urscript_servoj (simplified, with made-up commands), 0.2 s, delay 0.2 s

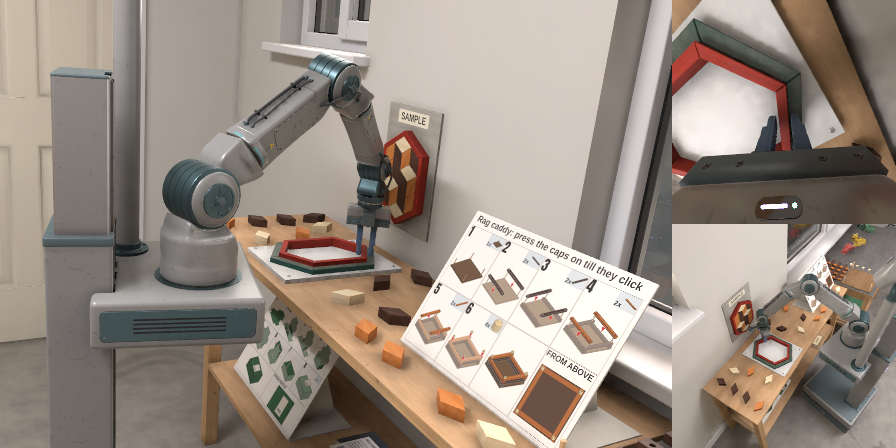R joints -28 51 16 86 -17 45 -23, 518 364 39, -1 1 -100, 96 -30 -1, 20. Torso joints 482. Base. Camera -51 -1260 585, 28 92 -27, 96 -26 9
servoj([-0.4846, 0.8892, 0.2781, 1.5083, -0.2886, 0.7834, -0.4010])
rq_move(209)
set_torso([0.482])
set_base([0.000, 0.000, 0.0000])

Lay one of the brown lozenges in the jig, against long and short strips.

servoj([-0.4742, 0.8518, 0.2871, 1.5173, -0.2806, 0.8123, -0.4092])
rq_move(123)
